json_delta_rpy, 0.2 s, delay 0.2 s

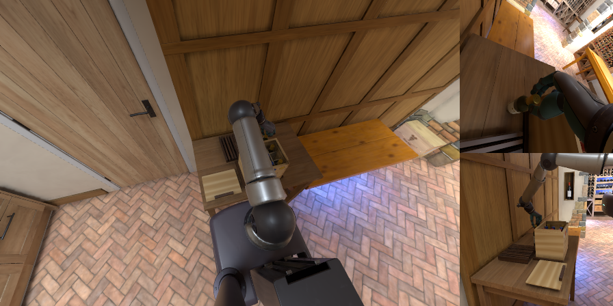R 608 -282 180, 0 0 -100, -40 -92 0, 21, tips 15 28 124, 24 64 126, 6 64 126, -10 40 66, -21 39 60. Base. Camera 12 135 991, 53 -14 -84, -26 -97 0

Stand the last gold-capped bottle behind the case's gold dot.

{"arm": {"grip": 0.01, "thumb": {"thumb_x": 1.6, "thumb_y": 18.1, "thumb_z": -7.3}, "index": {"index_x": -2.1, "index_y": -10.4, "index_z": -3.7}, "middle": {"middle_x": 0.0, "middle_y": -11.3, "middle_z": -3.9}, "ring": {"ring_x": 0.1, "ring_y": -0.1, "ring_z": -2.4}, "little": {"little_x": 0.8, "little_y": 0.0, "little_z": -3.0}}}
